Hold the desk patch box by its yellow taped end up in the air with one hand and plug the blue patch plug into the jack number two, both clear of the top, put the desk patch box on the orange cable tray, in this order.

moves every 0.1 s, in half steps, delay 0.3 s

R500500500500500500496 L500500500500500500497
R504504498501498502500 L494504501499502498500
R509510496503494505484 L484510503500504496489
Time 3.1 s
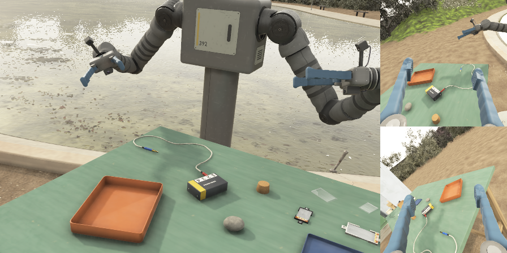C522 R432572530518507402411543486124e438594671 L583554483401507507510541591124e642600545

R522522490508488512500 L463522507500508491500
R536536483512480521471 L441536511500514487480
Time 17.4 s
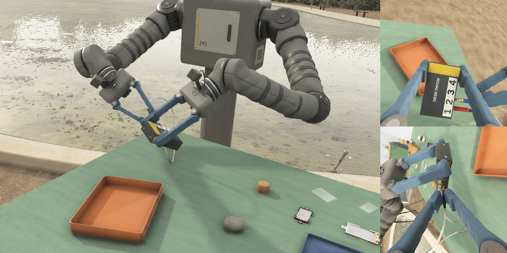C522 R483588465575553460436574479006e428575572 L481587445423556468447474581059e603581496

R502502495
R506502490
R509504487
R511504486
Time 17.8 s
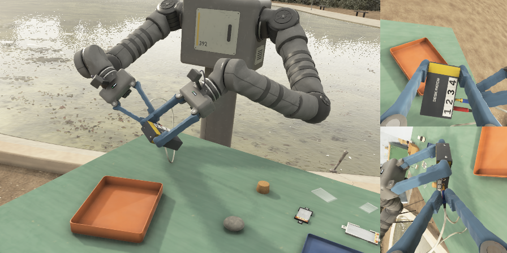C522 R483588465574553460436574479006e428575572 L481587445423556468447474581059e603581496

R511504486
R510504488
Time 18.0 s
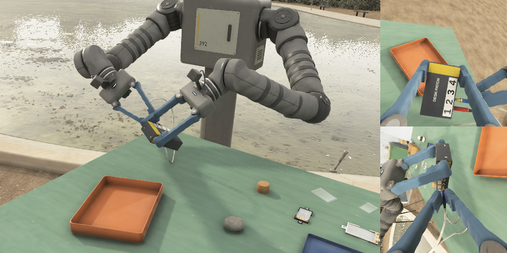C522 R483588465575553460436574479006e428575571 L482587444423556468447474581059e603581496

hold
R505502496
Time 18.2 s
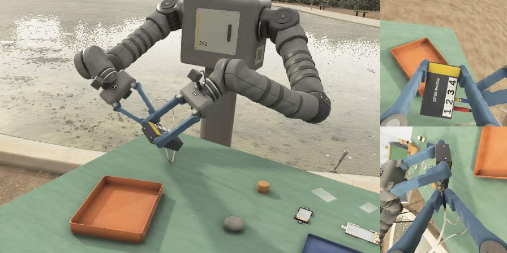C522 R484588464575553460436574480006e429575570 L482587444423556468447475581059e604580496

R505502496
hold
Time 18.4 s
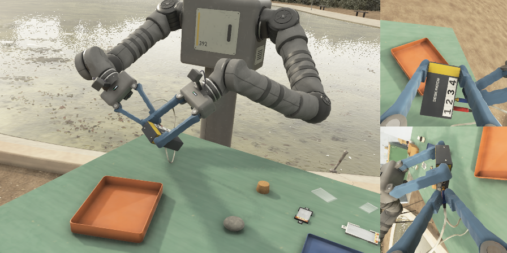C522 R484589463575553460436574480006e430575569 L482587444423556468447475581059e604580496

hold
R502500499498500501509
R499498503
R496500511501502502500
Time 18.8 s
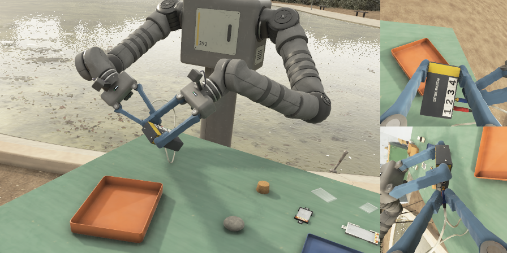C522 R484589463575553460436574480006e430575569 L482587444423556468447475581059e604580496

R497502517504504503500
R497502517504506505500
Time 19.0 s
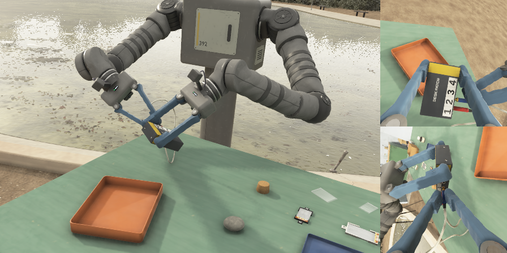C522 R484589463574553460436574479006e430575569 L482587444423556468447475581059e604580496

hold
hold
